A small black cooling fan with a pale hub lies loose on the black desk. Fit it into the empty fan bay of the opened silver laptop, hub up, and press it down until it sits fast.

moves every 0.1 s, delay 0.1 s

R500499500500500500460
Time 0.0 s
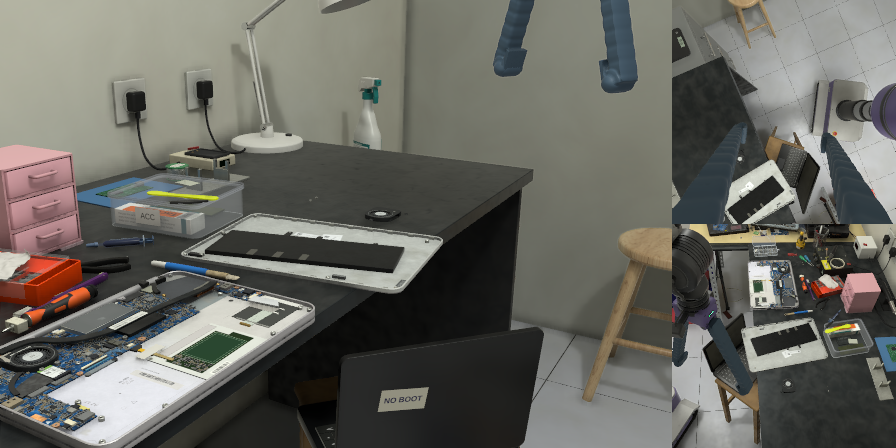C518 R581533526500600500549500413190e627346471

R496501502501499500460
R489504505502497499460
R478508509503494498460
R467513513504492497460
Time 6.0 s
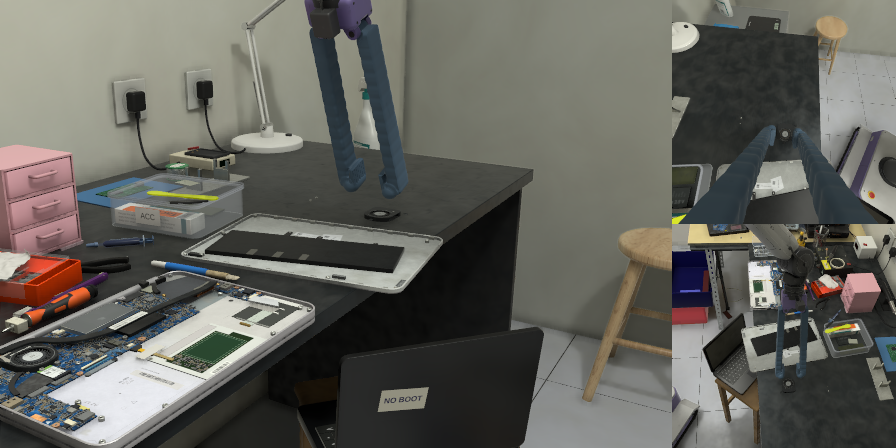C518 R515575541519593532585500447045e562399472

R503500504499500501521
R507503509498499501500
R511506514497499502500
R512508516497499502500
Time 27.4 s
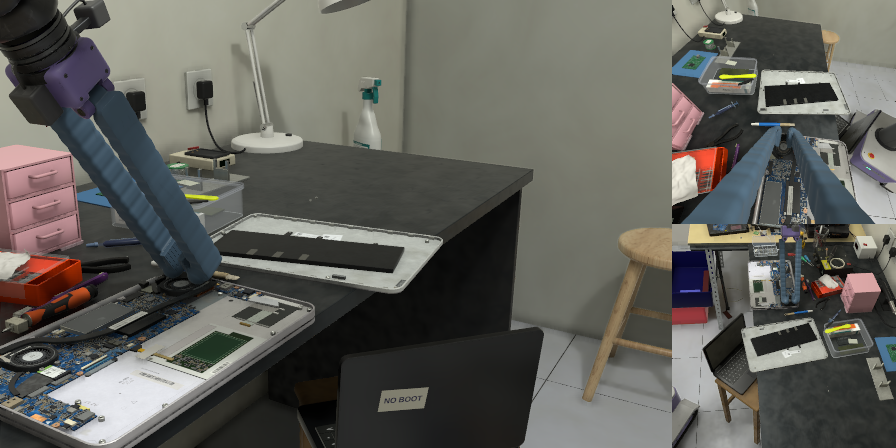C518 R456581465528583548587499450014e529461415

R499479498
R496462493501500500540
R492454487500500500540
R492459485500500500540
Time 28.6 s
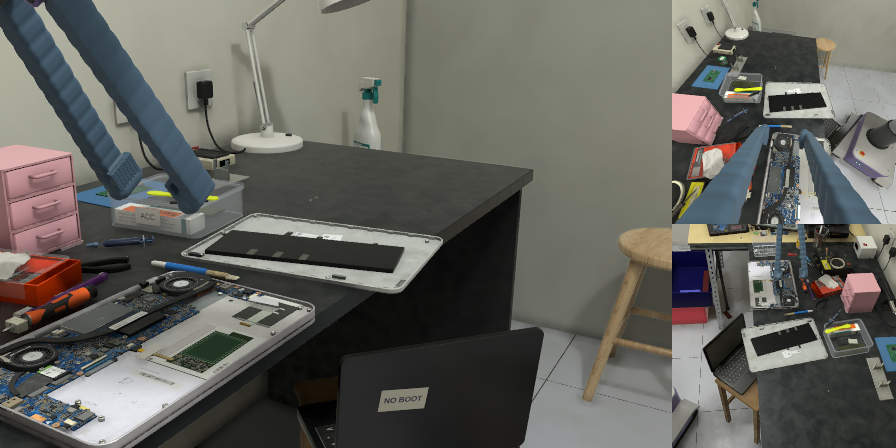C518 R450554456528583549587500450080e529462409

hold
R503503504499500501460
R505509507498500501460
R507516511496501502460
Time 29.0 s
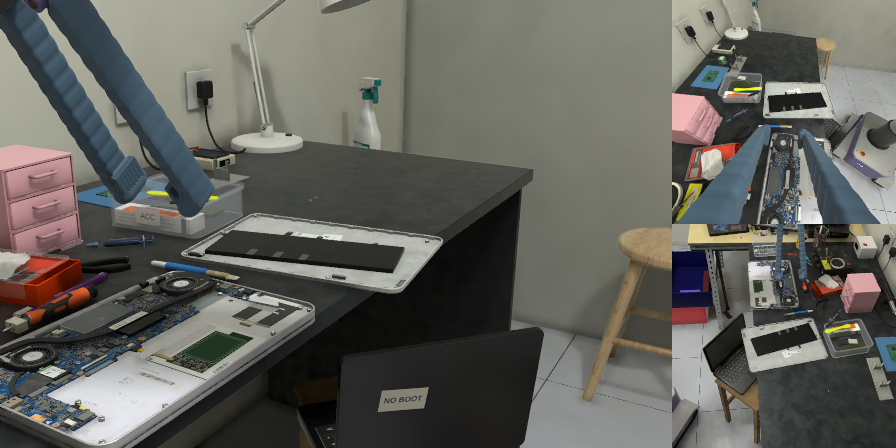C518 R452556457528583548587500450048e530455410

R506526514494501503466
R508529516493501504500
R508530514493501505500
R505529511494500504500
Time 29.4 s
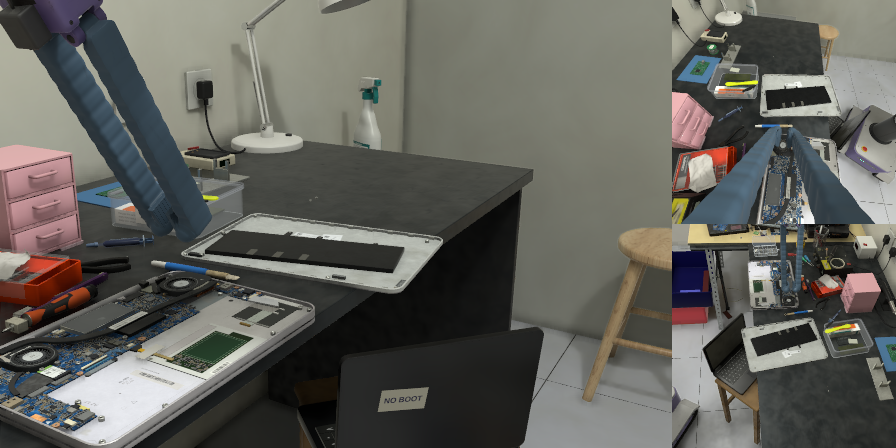C518 R455570463525588541586500448014e531444418

R503525507496500503500
R502519504
R502514502499500501500
R501511502
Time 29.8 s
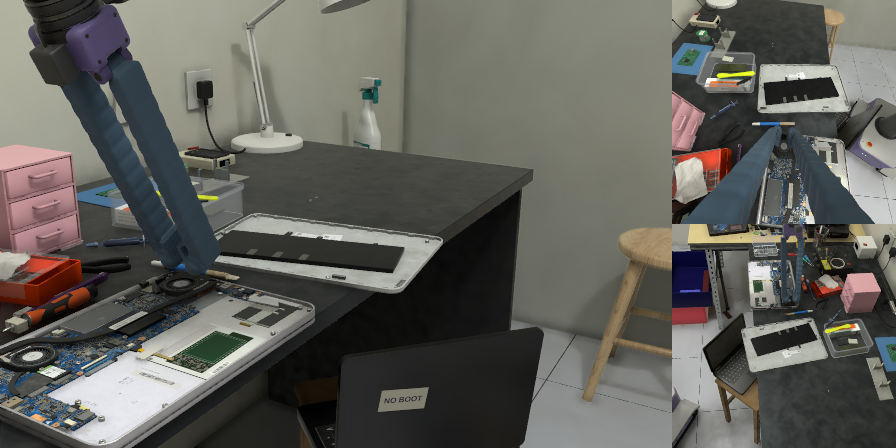C518 R456579465523589538586500448014e532444421

R501509502
R501507501
R502511502
R502514503
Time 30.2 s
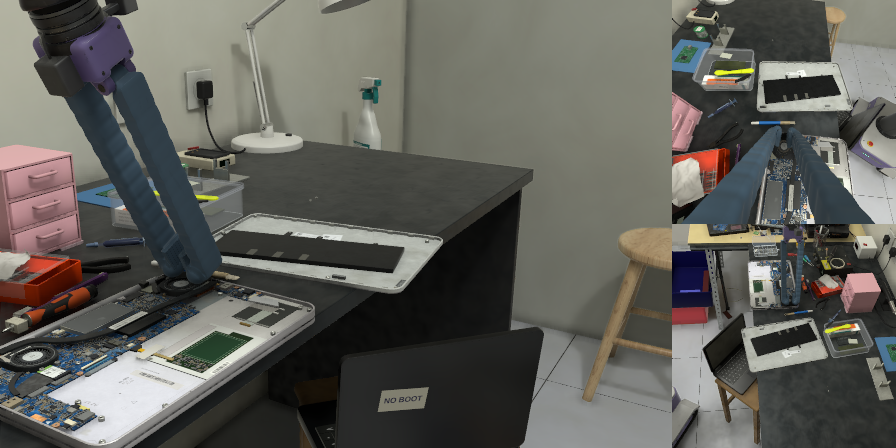C518 R456581465523590538586500448014e531445422

R502517503
R503518503
hold
hold
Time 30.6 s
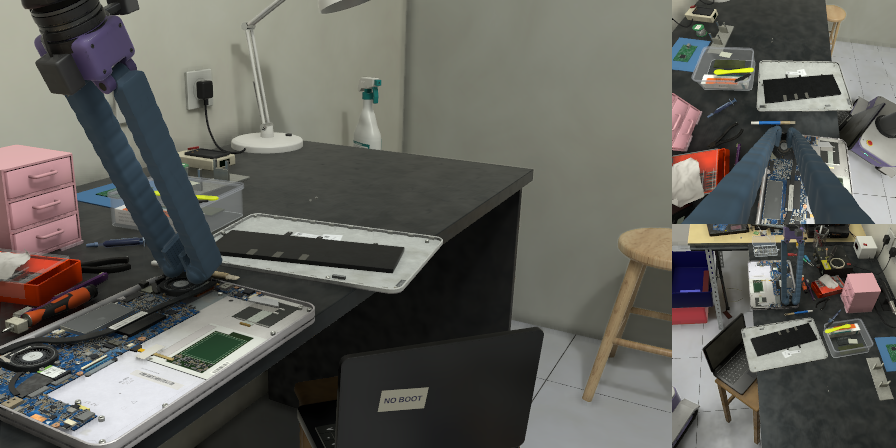C518 R456581466523590536586499448014e531445422

R502509502
R502500501
R501485499
R500468497501500500540
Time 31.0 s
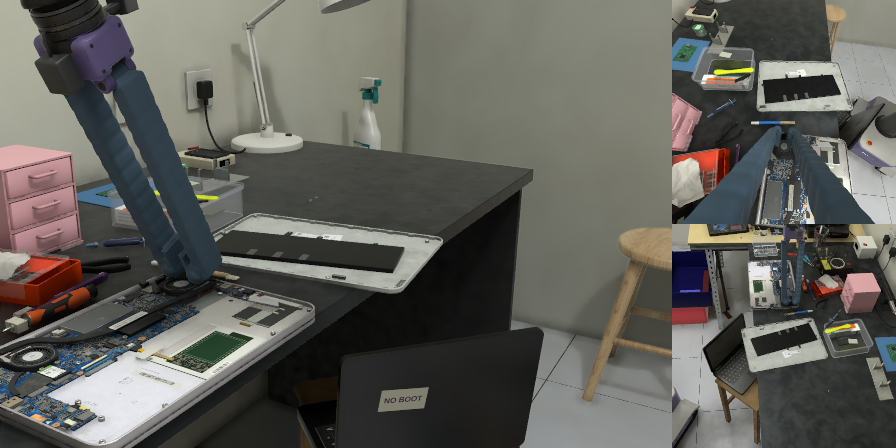C518 R456580466523590537586499448014e532444422

R497457492500500501540
R495457490500500500540
R494461490501500500540
R494468490501500499525
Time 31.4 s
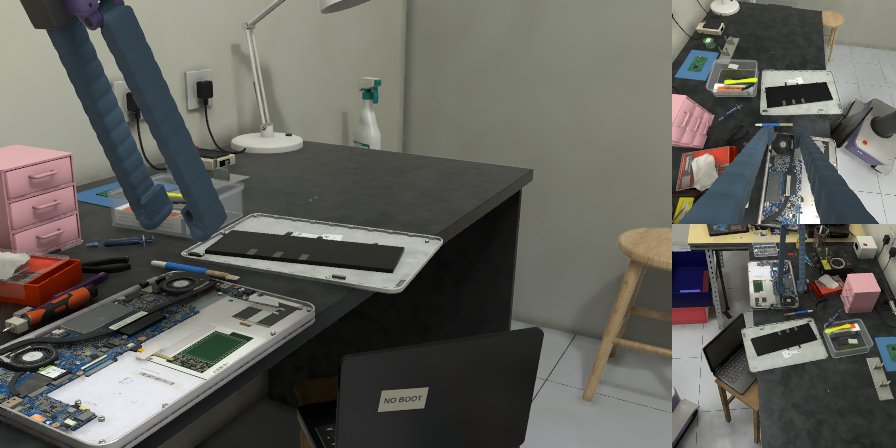C518 R454562461522590538586500449071e534434419

R496475492500500499500
R497483494
R499490497
hold
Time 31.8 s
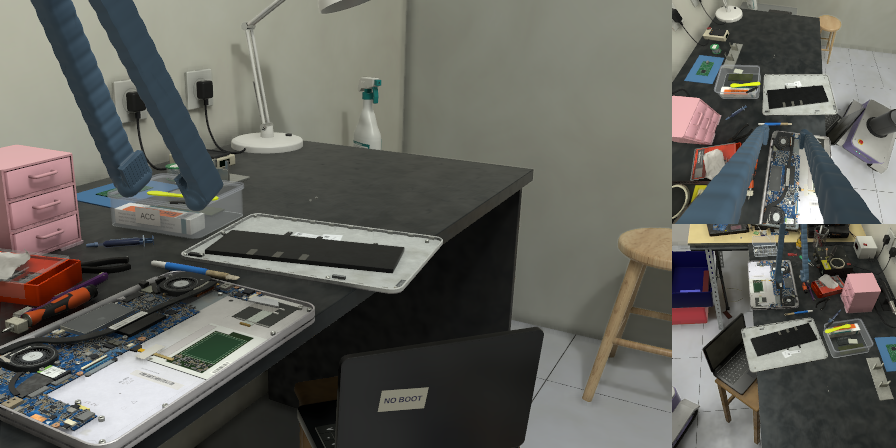C518 R452554459523590537586500449080e534434418

hold
hold
hold
hold
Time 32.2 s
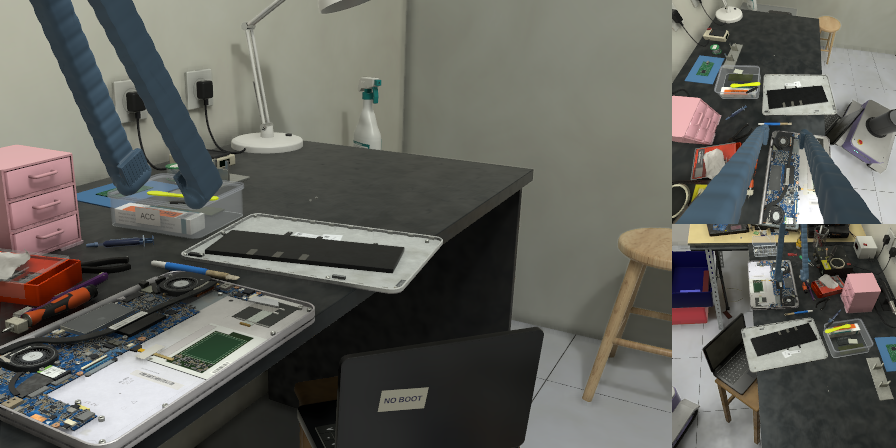C518 R452554458523590538586500449080e533435418

hold
hold
hold
hold
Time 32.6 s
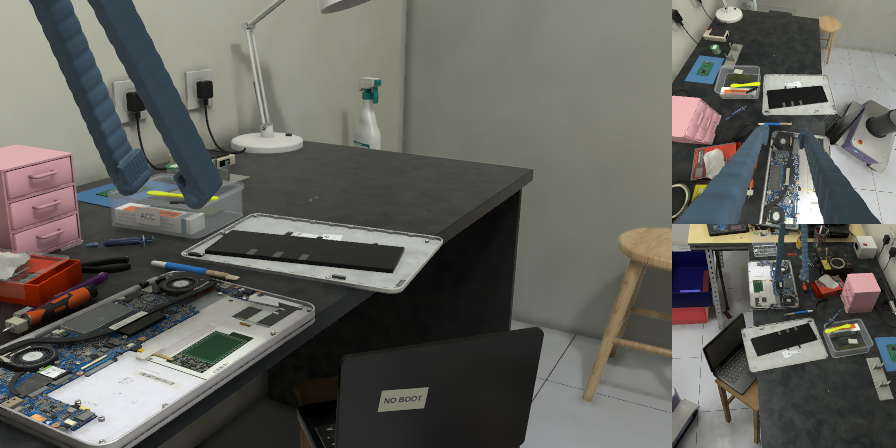C518 R452554459523590538586500449080e533435418

hold
hold
hold
hold
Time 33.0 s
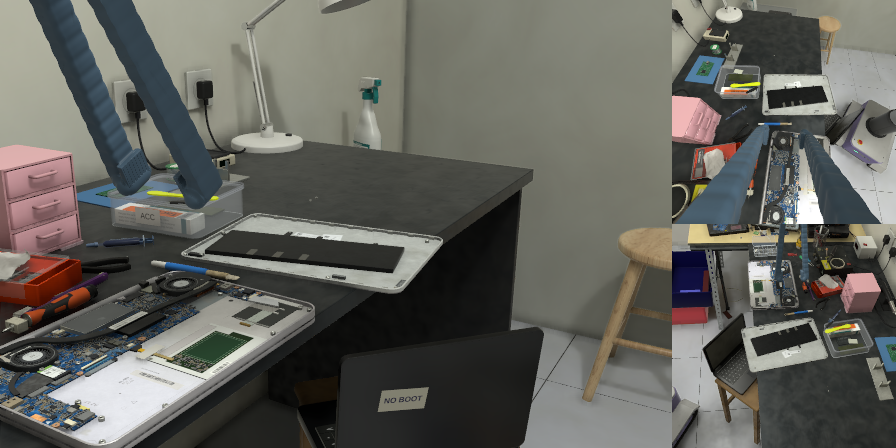C518 R452554459523590538586500449080e533435418

done
